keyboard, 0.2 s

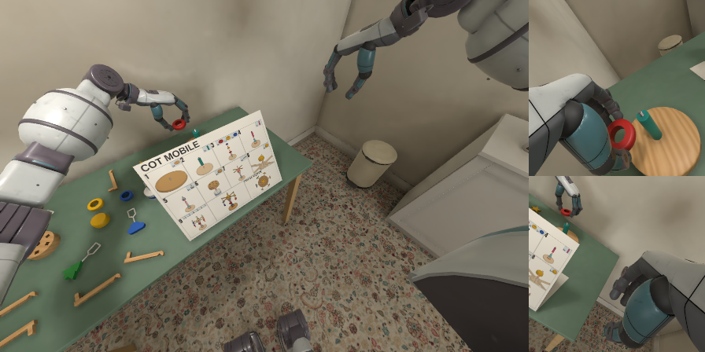R 224 267 509, 0 100 0, -68 0 74, 38, tips 21 29 153, 34 87 154, 9 87 154. L -370 473 625, 10 99 9, -71 13 -69, 49, tips 22 -23 153, 34 -94 155, 9 -91 154. Base. Head -20 54. Camera 629, 0 81 59, 100 0 0

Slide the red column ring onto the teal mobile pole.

L> d24 r5 w15 k3 e3 j3 x14
